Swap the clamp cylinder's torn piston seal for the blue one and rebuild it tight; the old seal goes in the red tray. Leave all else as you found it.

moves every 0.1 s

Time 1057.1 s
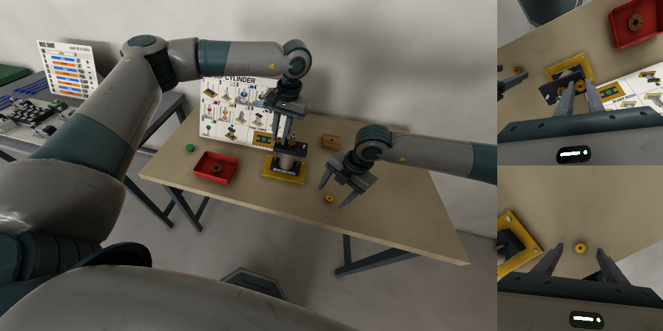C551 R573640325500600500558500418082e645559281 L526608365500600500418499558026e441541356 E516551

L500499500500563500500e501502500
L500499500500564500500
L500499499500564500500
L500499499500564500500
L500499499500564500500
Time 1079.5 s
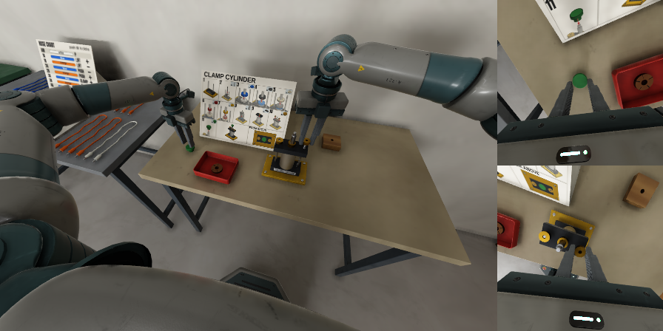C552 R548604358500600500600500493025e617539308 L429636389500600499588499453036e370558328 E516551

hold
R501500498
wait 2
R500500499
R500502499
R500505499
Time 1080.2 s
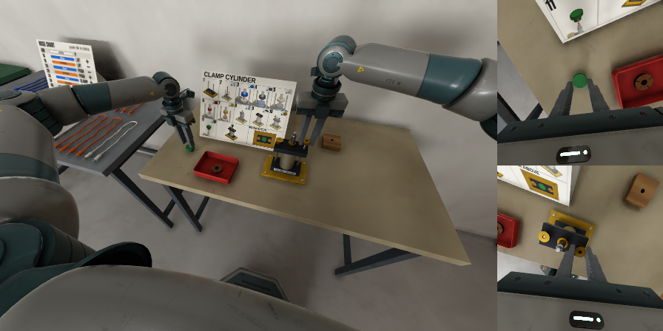C552 R548605358500600500600500493025e617539308 L429636389500600499588499453036e370558328 E516551

R501506498
R501506498
hold
hold
hold
R500501499
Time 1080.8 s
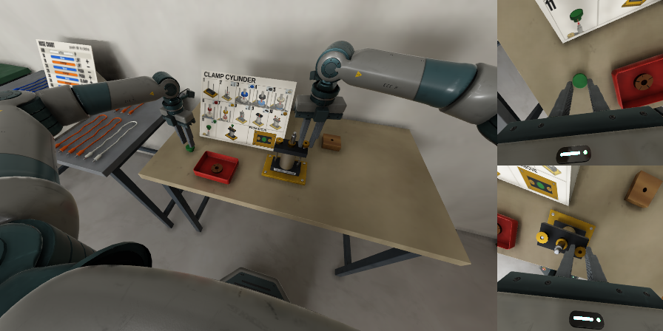C552 R548607358500600500600500493025e617541308 L429636389500600499588499452036e370558328 E516551

R500502499
R501503499
R500503498500503500500
R500502498501522501500
R500502498501543500500
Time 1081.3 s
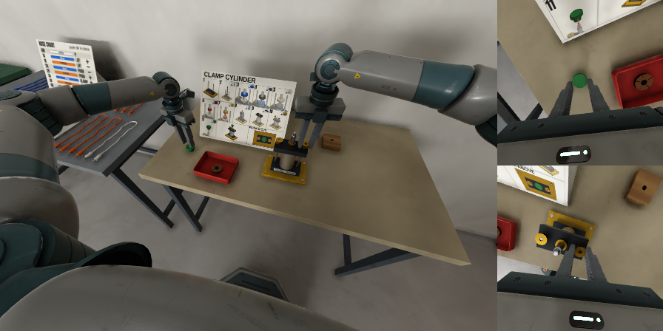C552 R548608358500600500600500490025e617541308 L429636389500600499588499453036e370558328 E516551

R500502498500558500500
R500502498500563501500
R500502498500565501500e498496501
R500502498500565501500
R500502498500565501500
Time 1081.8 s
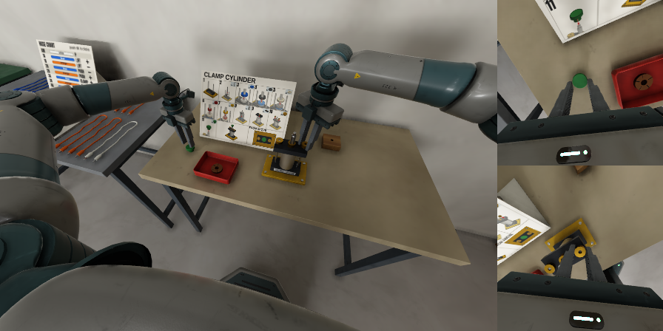C551 R548608358501600500556500417025e617539308 L429636389500600499588499453036e370558328 E516551

R500502498500565501500
R500502498500565500500
R500502498500565500500
R500502498500565500500
R500502499501565500500e499496500
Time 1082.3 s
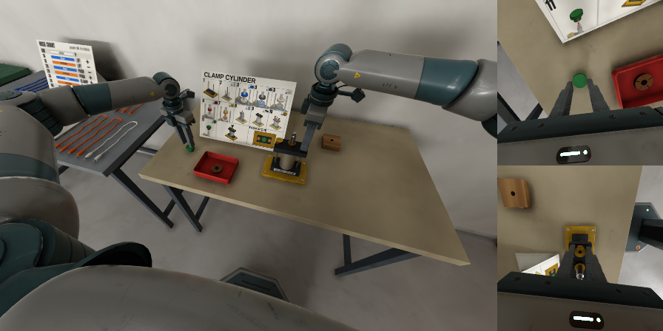C552 R548609358501600499461500408025e616538308 L429637389500600499588499453036e370558328 E516551

R500502499501565500500
R500502499501565500500
R500502499500565500500
R500502499500565500500e497495501
R500502499500565500500
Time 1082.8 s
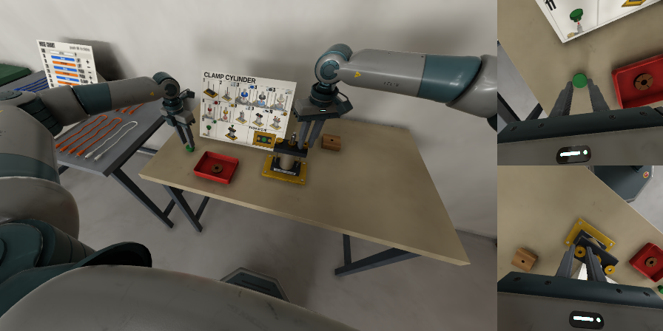C551 R548609358500600499401500483025e616535308 L429636389500600499588499453036e370558328 E516551

R500502499501565500500
R500502499501565500500
R500502499500565500500
R500502499500565500500e498494500
R500502499500565500500
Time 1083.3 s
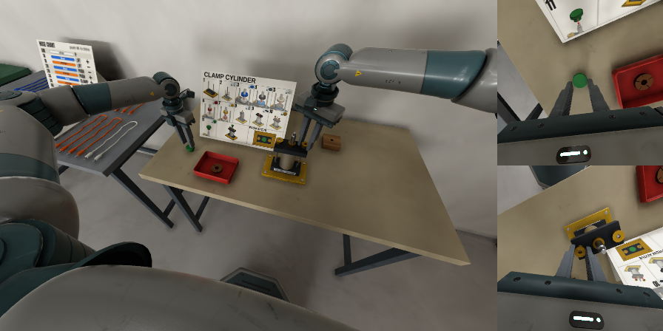C551 R548609358500600500439500580025e616532307 L429636389500600499588499453036e370558328 E516551

R500502499500565500500
R500502499500562500500
R500502499501543500500
R501502499501522500500
hold
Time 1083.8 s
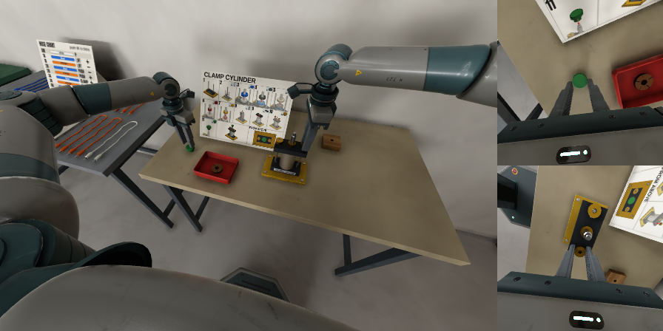C551 R548609358500600500510500599025e615529307 L429636389500600499588499453036e370558328 E516551

hold
hold
R500501499500500500514
R500500499500500500511
hold
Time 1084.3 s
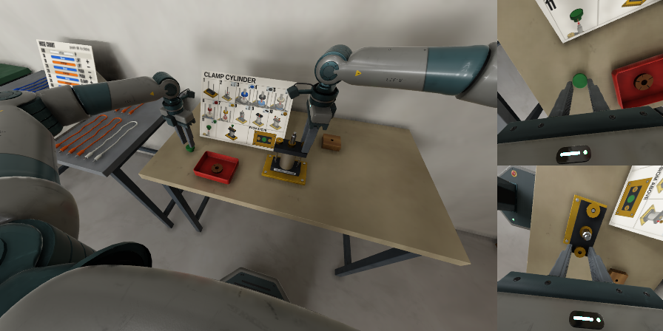C552 R548609358500600500513500599038e615529307 L429636389500600499588499452036e370558328 E516551

R501498498501497500500
R501498498501478500500
R501498498500457500500
R501499498500443500500e501507501
R501500499500438500500
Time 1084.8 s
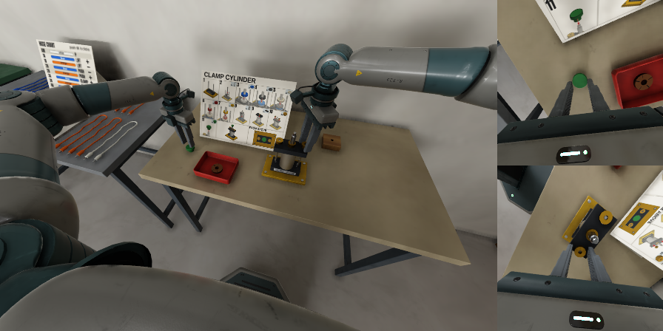C552 R548609358500600500472500596036e616531307 L429636389500600499588499453036e370558328 E516551

R501500499500437500500
R500499499500436500500
R500499498500436500500
R501499498500436500500
R501499498500437500500
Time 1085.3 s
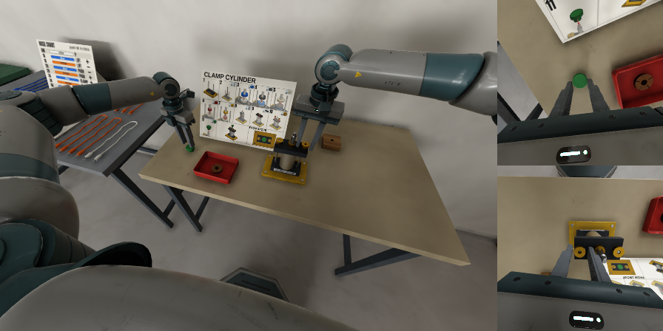C552 R548609358500600500405500530036e616534307 L429636389500600499588499453036e370558328 E516551

R501499499500437500500e498504502
R501500499500437500500
R501499499500436500500
R501499499500436500500
R501499499500436500500
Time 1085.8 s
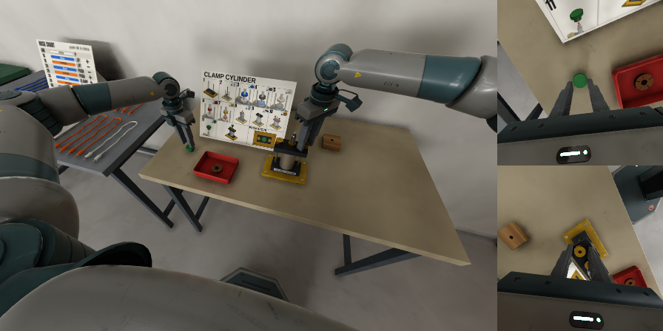C552 R548609358500600500422500437036e616537307 L429636389500600499588499453036e370558328 E516551

R501500498500437500500
R500499498500437500500
R500499498500437500500
R500499499500436500500e499503501
R501499499500436500500
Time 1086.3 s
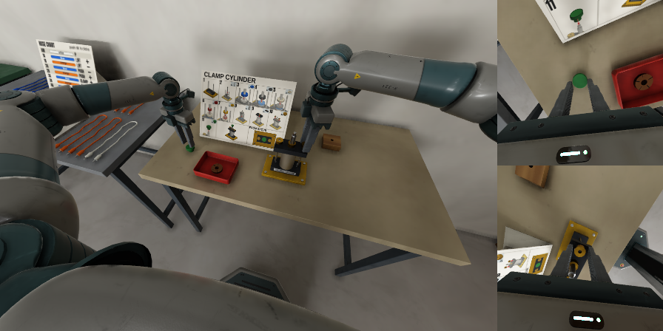C552 R548609358500600500509500400036e617539308 L429636389500600499588499453036e370558328 E516551

R501499499500436500500
R501499498500437500500
R501500498500437500500
R501500499500437500500
R501500499500436500500
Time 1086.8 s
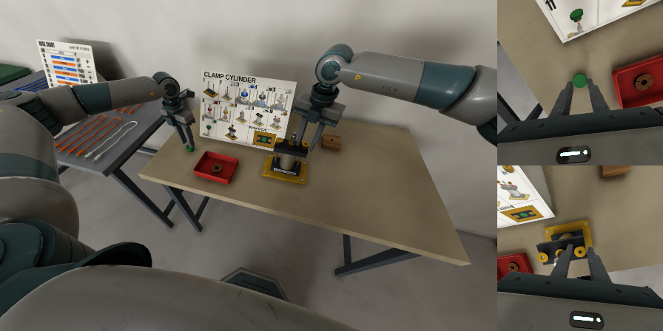C552 R548609358500600500588500452036e617541308 L429636389500600499588499453036e370558328 E516551

R500499499500436500500e499503501
R500499498500436499500
R500499498500437499500
R501499499500440500500
R501499499500458500500
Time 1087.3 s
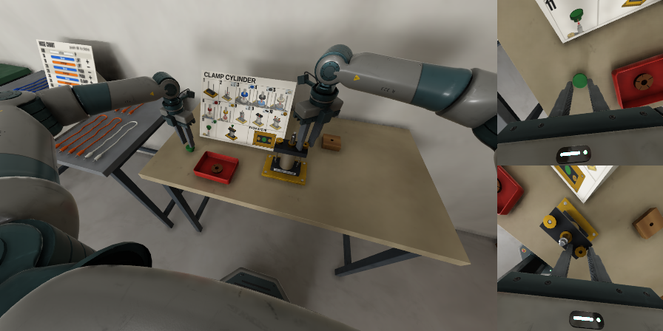C552 R548609358500600500589500545036e617543308 L429636389500600499588499453036e370558328 E516551

hold
hold
hold
hold
R501499499500500500464
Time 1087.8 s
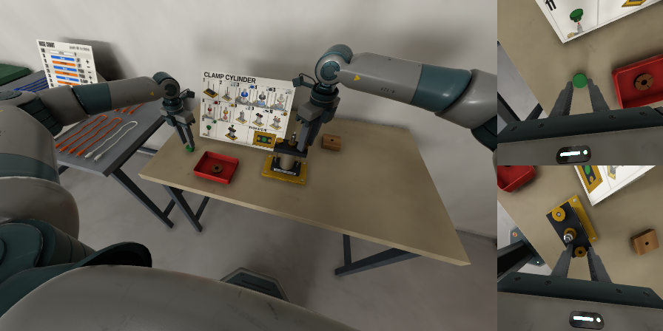C552 R548609358500600500579500561036e617543308 L429636389500600499588499453036e370558328 E516551

hold
hold
hold
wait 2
R500499498500512500500
R500499498500533500500
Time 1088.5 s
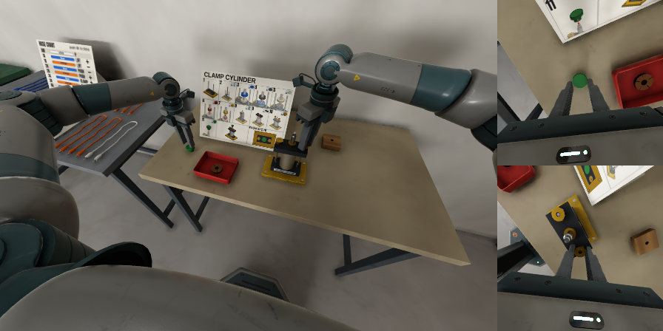C552 R548609358500600500581500558025e617543308 L429636389500600499588499453036e370558328 E516551

R500499498500551500500
R500499498501560500500e498496501
R500499498501563500500
R500499498501564500500
R500499498500564501500
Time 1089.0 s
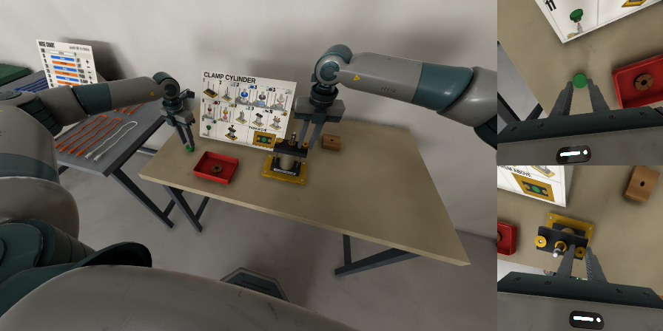C552 R548609358501600500597499475025e617542308 L429637389500600499588499453036e370558328 E516551

R500499498500563501500e498497501
R500499498500563501500
R500499498500563501500
R500499498500564501500
R500499498501564500500
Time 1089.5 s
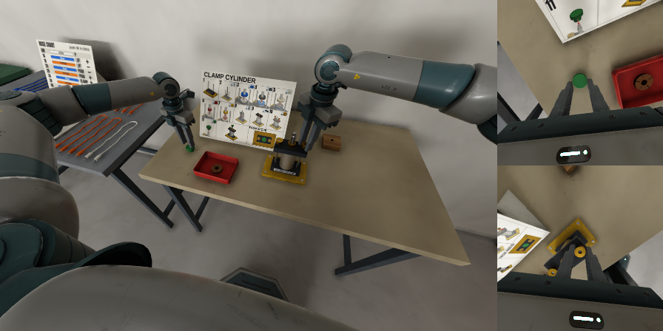C552 R548609358500600500533500406025e617540308 L429636389500600499588499453036e370558328 E516551

R500499498501564500500e499495500
R500499498501563500500
R500499498501563501500
R500499498501564501500
R500499498500564500500e499496500
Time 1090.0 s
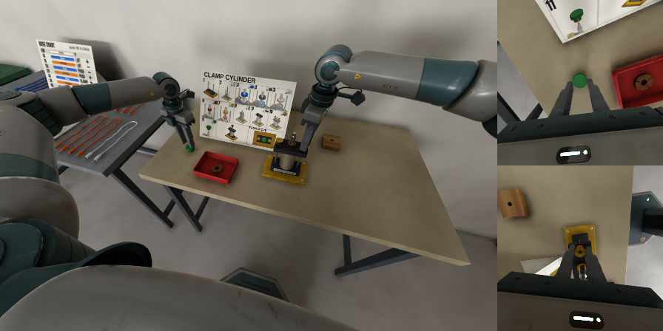C552 R548609358500600500448500414025e617538307 L429636389500600499588499453036e370558328 E516551

R500499498500564500500
R500499498500563500500
R500499499500563500500e498494500
R500499499500564500500
R500499499500564500500
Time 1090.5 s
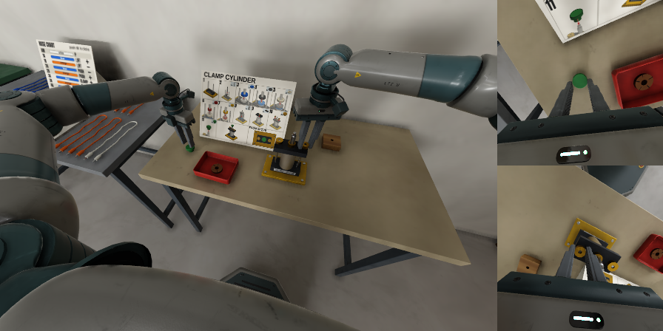C552 R548609358500600499400500505025e616535307 L429636389500600499588499453036e370558328 E516551

R500499499500564500500
R500499499500563500500
R500499499501564500500
R500499499501564500500e497491500
R500499499500564500500
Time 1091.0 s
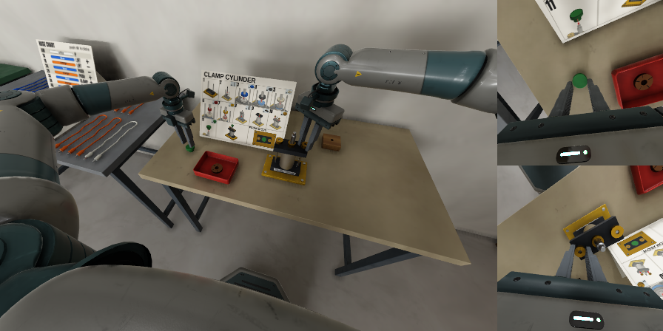C552 R548609358500600500449500586025e616532307 L429636389500600499588499453036e370558328 E516551

R500499499500563500500
R500499499500552500500
R500499499501531500500
hold
hold
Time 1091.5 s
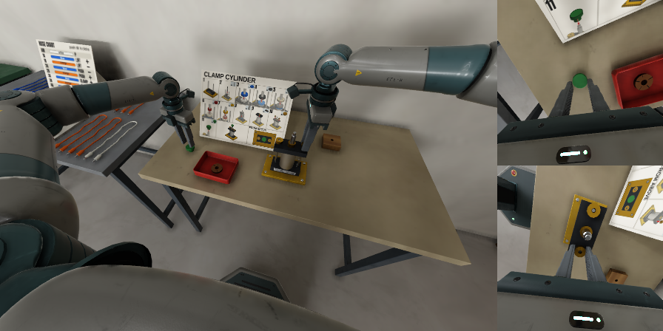C552 R548609358500600500513500599025e615529307 L429636389500600499588499453036e370558328 E516551

hold
hold
R500499499500500500515
R500499499500500500511
hold
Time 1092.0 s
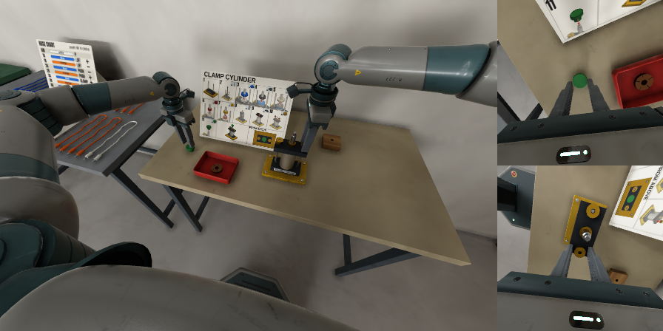C552 R548609358500600500513500599036e615529307 L429636389500600499588499453036e370558328 E516551

hold
R502499498
hold
R501499498500488500500
R500499499500467500500
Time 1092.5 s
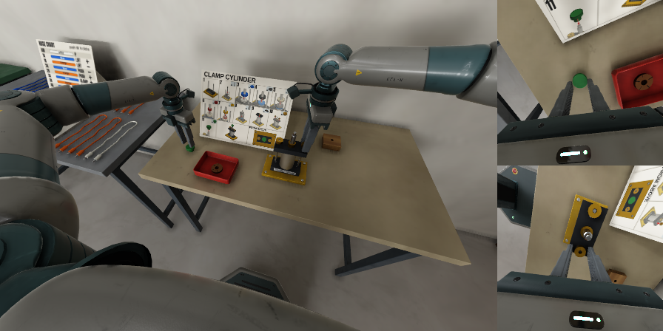C552 R548609358500600500510500599036e615529307 L429636389500600499588499453036e370558328 E516551

R500500499500449500500
R501500499500439501500
R502500498500437500500e500508502
R501499498500436500500
R500499498500436500500
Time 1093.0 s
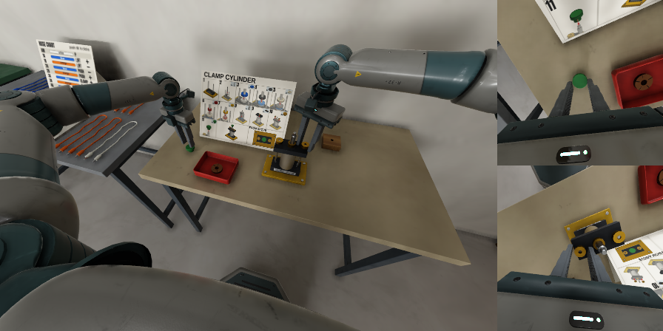C552 R548609358500600500430500571036e616533307 L429636389500600499588499453036e370558328 E516551

R500499498500437500500
R501499499500437500500
R501499499500437500500
R501499499500436500500e500506501
R501499499500436500500
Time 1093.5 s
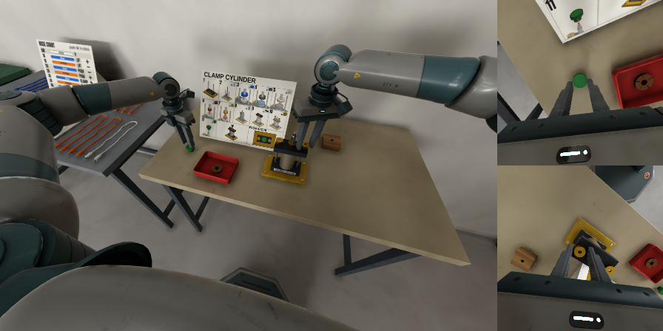C552 R548609358500600500404500472036e616536307 L429636389500600499588499453036e370558328 E516551

R501499498500436500500
R501500498500437500500
R501499499500437500500
R501499499500437500500
R501499499500436500500e499503501
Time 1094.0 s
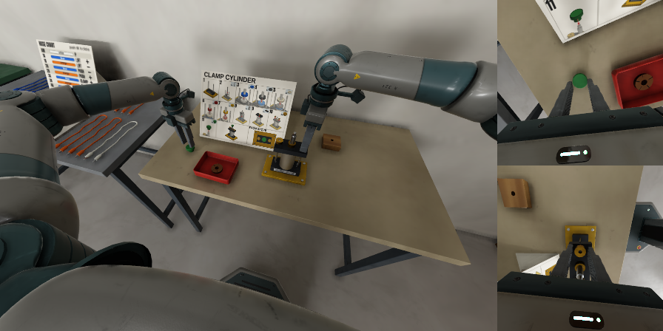C552 R548609358501600500470500405036e617539308 L429636389500600499588499453036e370558328 E516551

R500500498500436500500
R500499498500436500500
R500499498499437500500
R501499499499437500500
R501499499500437500500
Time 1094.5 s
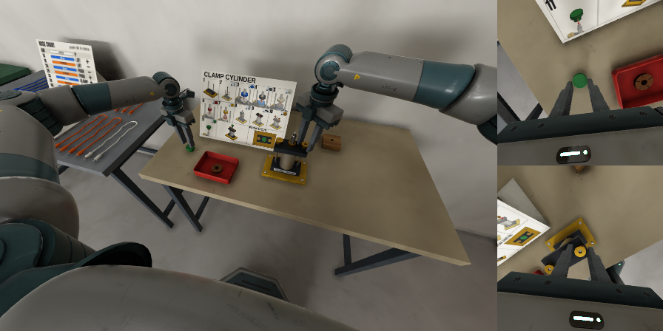C552 R548609358500600500562500422036e617540308 L429636389500600499588499453036e370558328 E516551

R501499499500436500500
R501499498500436500500
R500499499500436500500e499503501
R500500499500437500500
R501499499500437500500
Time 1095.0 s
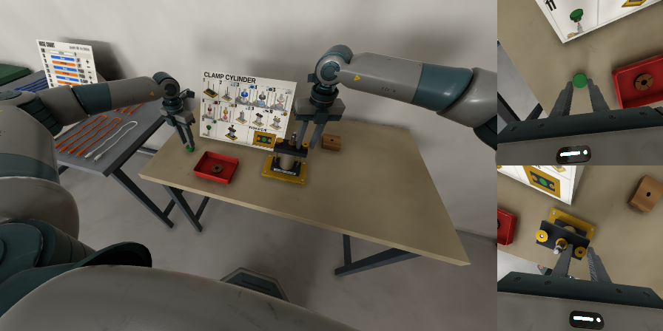C552 R548609358500600500600500509036e617542308 L429636389500600499588499453036e370558328 E516551

R501499499500437500500
R501499499501448500500
R501499498501469500500
hold
R500499498500497500500
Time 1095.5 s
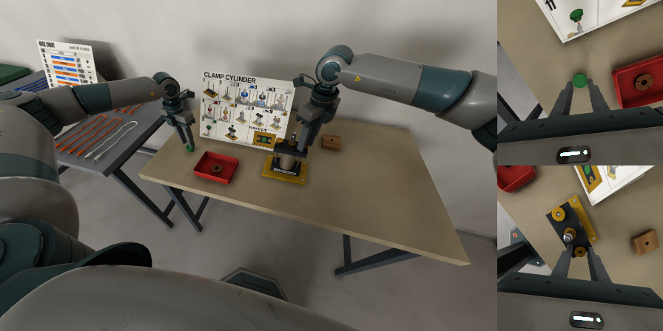C552 R548609358500600500579500561036e617544308 L429636389500600499588499453036e370558328 E516551

hold
hold
hold
R501499499500500500464
hold
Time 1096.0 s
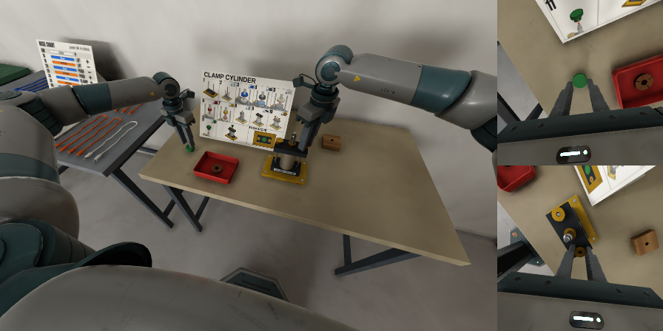C552 R548609358500600500579500561025e617544308 L429636389500600499588499453036e370558328 E516551

hold
hold
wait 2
R500499498500512500500
R501499498500533500500
R501499498500552500500e498496501
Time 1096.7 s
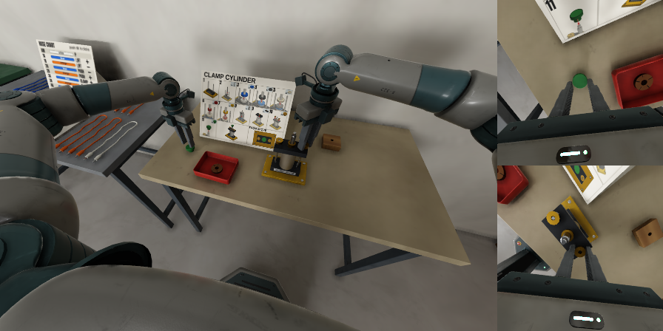C552 R548609358500600500591500541025e617544308 L429636389500600499588499453036e370558328 E516551

R500499498500561500500
R500499498500563500500
R500499498500563500500
R500499499500563500500
R500499499501564500500e498497501
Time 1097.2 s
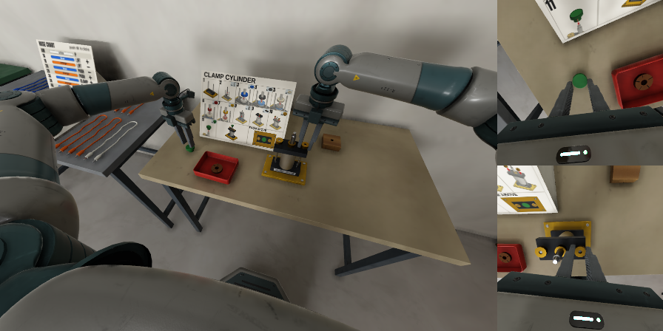C552 R548609358500600500586499448024e617542308 L429636389500600499588499453036e370558328 E516551

R500499499501564500500
R500499499501564500500
R501499499500563501500e499495500
R501499499501563501500
R501499498501564500500
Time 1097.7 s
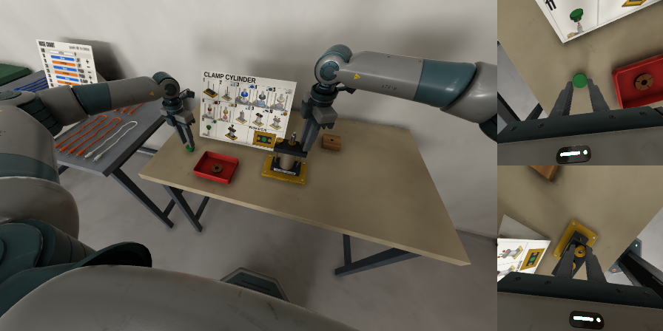C552 R548609358500600500505500400024e617539308 L429636389500600499588499453036e370558328 E516551

R501499498501564500500
R500499498501564500500
R500499498501563500500
R500499498500563500500
R500499498500564500500e497493501
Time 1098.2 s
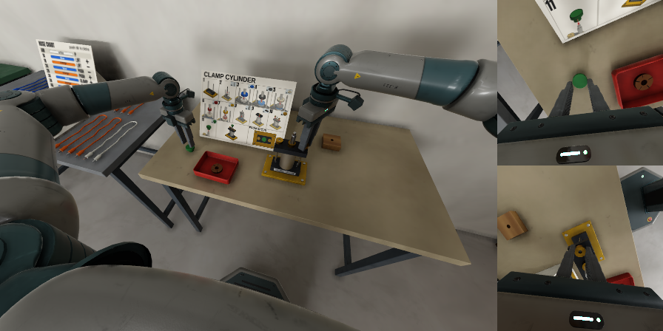C552 R548609358500600499420500441024e617538307 L429636389500600499588499453036e370558328 E516551

R500499498500564500500
R500499498500564500500
R500499498500563500500
R500499498500563500500
R500499498500564500500
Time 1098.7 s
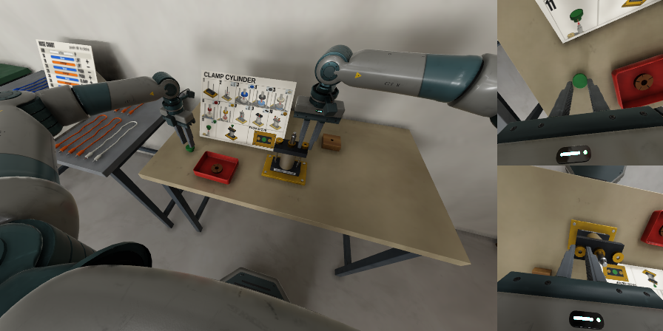C552 R548609358500600500406500534024e616535307 L429636389500600499588499453036e370558328 E516551

R500499498500564500500
R500499498500564500500
R500499498500563500500e496492501
R500499498500563500500
R500499498500563500500
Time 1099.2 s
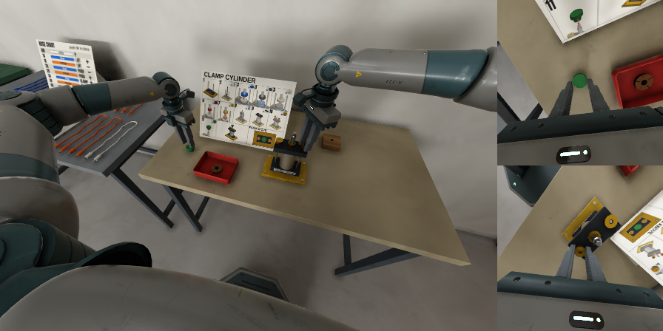C552 R548609358500600500476500597024e616532307 L429636389500600499588499453036e370558328 E516551

R500499498500552500500
R500499499500531500500
hold
R500499499500503500500
hold
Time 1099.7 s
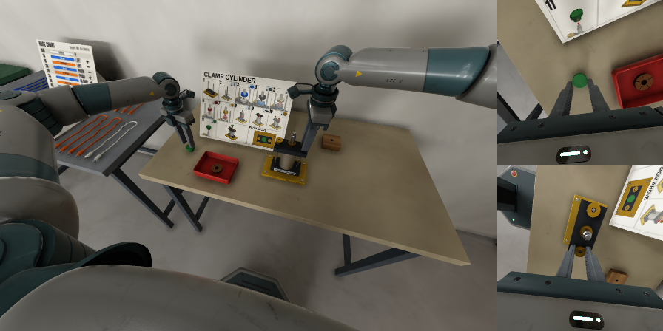C552 R548609358500600500513500599024e615530307 L429636389500600499588499453036e370558328 E516551

hold
R500499499500500500515
R500499499500500500512
hold
hold
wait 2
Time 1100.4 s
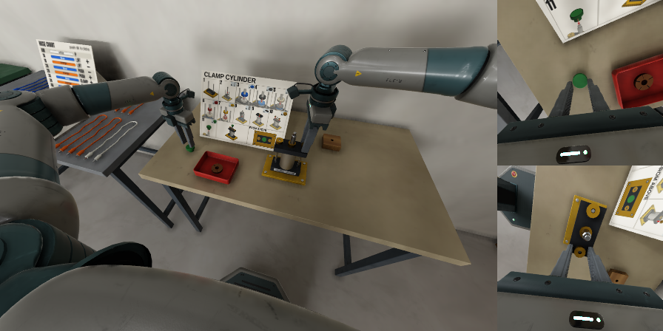C552 R548609358500600500513500599036e615530307 L429636389500600499588499453036e370558328 E516551

R501499498501488500500
R501499498501467500500
R501499498500449500500
R501500499500440500500
R501499499500437500500
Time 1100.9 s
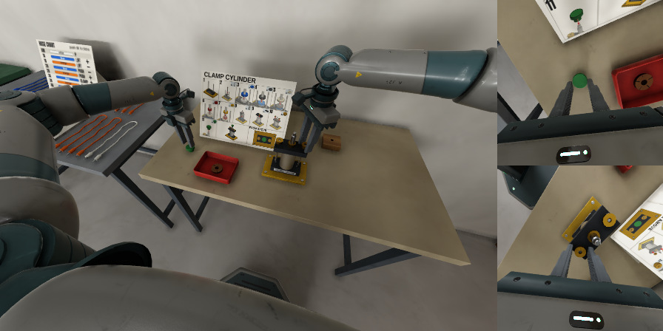C552 R548609358500600500472500596036e616532307 L429636389500600499588499452036e370558328 E516551

R500499499500436500500e499506502
R501499498500436500500
R501499498500436500500
R501499498500437500500
R501499499500437500500
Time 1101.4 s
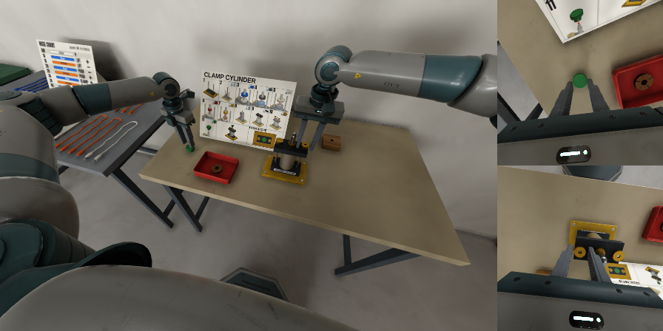C552 R548609358500600499405500530036e616535307 L429637389500600499588499453036e370558328 E516551

R501500499500437500500
R500500499500436500500
R500499499500436500500e498505502
R500499499500436500500
R501499499500437500500
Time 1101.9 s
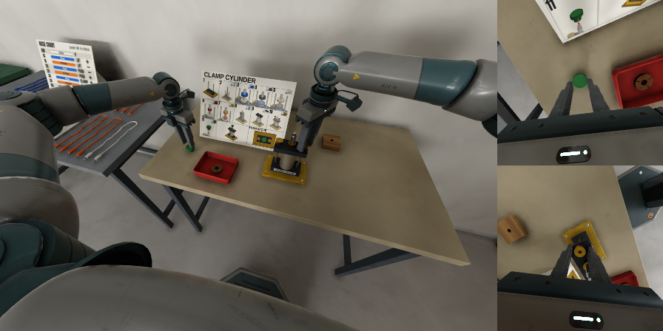C552 R548609358501600499429500430036e616538308 L429637389500600499588499453036e370558328 E516551

R501499498500437500500
R501499498500437500500
R501499498500436500500
R500499499500436500500e499504501
R501499499500436500500
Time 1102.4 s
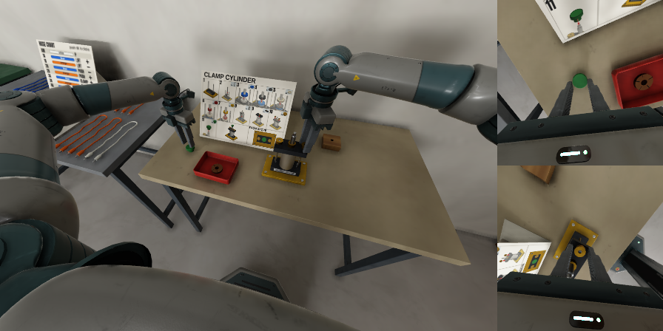C552 R548609358501600500519500402036e617540308 L429636389500600499588499453036e370558328 E516551

R501499499500437500500
R501499498500437500500
R501499498500437500500
R501500498500436500500
R500499499500436500500e499503501
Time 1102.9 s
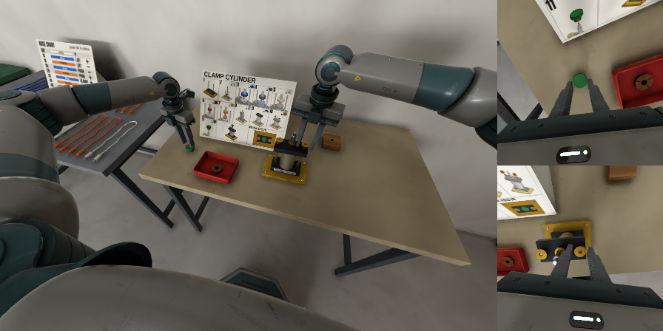C552 R548609358500600501592500461036e617542308 L429636389500600499588499453036e370558328 E516551

R500499499500436500500
R500499499500437499500
R501499499500437499500
R501499499500448500500
R501499499500469500500
